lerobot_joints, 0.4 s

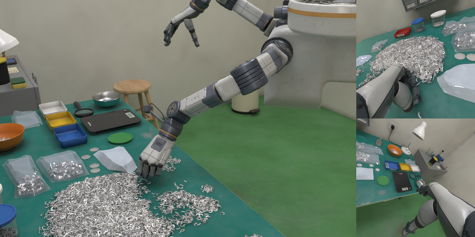R joints 121 7 -80 91 -96 99 -97, 411 70 335, 0 0 -100, 100 0 0, 96, tips 15 -12 123, 21 106 124, 4 106 125, -13 107 122, -28 104 102. L joints -51 98 19 101 41 -55 127, 407 494 12, 26 -7 -96, -21 -98 2, 0, tips 18 -36 105, 19 -58 106, 6 -43 73, -10 -40 65, -22 -39 59. Torso joints 476. Camera -42 1509 663, 29 -88 -39, -95 -30 -3
{"right_j1.pos": 120.9, "right_j2.pos": 6.8, "right_j3.pos": -80.3, "right_j4.pos": 91.0, "right_j5.pos": -95.9, "right_j6.pos": 99.1, "right_j7.pos": -96.8, "right_grip.pos": 100, "right_thumb_x.pos": 14.9, "right_thumb_y.pos": -12.0, "right_thumb_z.pos": 123.1, "right_index_x.pos": 21.1, "right_index_y.pos": 105.6, "right_index_z.pos": 124.2, "right_middle_x.pos": 3.9, "right_middle_y.pos": 106.3, "right_middle_z.pos": 125.3, "right_ring_x.pos": -12.6, "right_ring_y.pos": 106.7, "right_ring_z.pos": 121.6, "right_little_x.pos": -28.2, "right_little_y.pos": 104.3, "right_little_z.pos": 102.2, "left_j1.pos": -50.8, "left_j2.pos": 97.6, "left_j3.pos": 18.5, "left_j4.pos": 101.5, "left_j5.pos": 41.2, "left_j6.pos": -55.4, "left_j7.pos": 126.8, "left_grip.pos": 0, "left_thumb_x.pos": 17.7, "left_thumb_y.pos": -36.1, "left_thumb_z.pos": 104.7, "left_index_x.pos": 18.6, "left_index_y.pos": -57.9, "left_index_z.pos": 106.3, "left_middle_x.pos": 6.3, "left_middle_y.pos": -43.2, "left_middle_z.pos": 72.7, "left_ring_x.pos": -10.1, "left_ring_y.pos": -40.5, "left_ring_z.pos": 64.9, "left_little_x.pos": -21.6, "left_little_y.pos": -39.2, "left_little_z.pos": 58.7, "t1.pos": 475.9}

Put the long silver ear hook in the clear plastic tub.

{"right_j1.pos": 120.9, "right_j2.pos": 6.9, "right_j3.pos": -80.3, "right_j4.pos": 91.0, "right_j5.pos": -96.0, "right_j6.pos": 99.1, "right_j7.pos": -96.7, "right_grip.pos": 100, "right_thumb_x.pos": 14.9, "right_thumb_y.pos": -12.0, "right_thumb_z.pos": 123.1, "right_index_x.pos": 21.1, "right_index_y.pos": 105.6, "right_index_z.pos": 124.3, "right_middle_x.pos": 3.9, "right_middle_y.pos": 106.3, "right_middle_z.pos": 125.3, "right_ring_x.pos": -12.6, "right_ring_y.pos": 106.7, "right_ring_z.pos": 121.6, "right_little_x.pos": -28.2, "right_little_y.pos": 104.3, "right_little_z.pos": 102.2, "left_j1.pos": -53.5, "left_j2.pos": 100.5, "left_j3.pos": 17.2, "left_j4.pos": 99.2, "left_j5.pos": 41.2, "left_j6.pos": -51.7, "left_j7.pos": 130.1, "left_grip.pos": 0, "left_thumb_x.pos": 18.3, "left_thumb_y.pos": -38.3, "left_thumb_z.pos": 103.8, "left_index_x.pos": 18.5, "left_index_y.pos": -55.8, "left_index_z.pos": 106.2, "left_middle_x.pos": 6.3, "left_middle_y.pos": -43.2, "left_middle_z.pos": 72.9, "left_ring_x.pos": -10.2, "left_ring_y.pos": -40.5, "left_ring_z.pos": 65.0, "left_little_x.pos": -21.3, "left_little_y.pos": -39.1, "left_little_z.pos": 58.6, "t1.pos": 476.3}
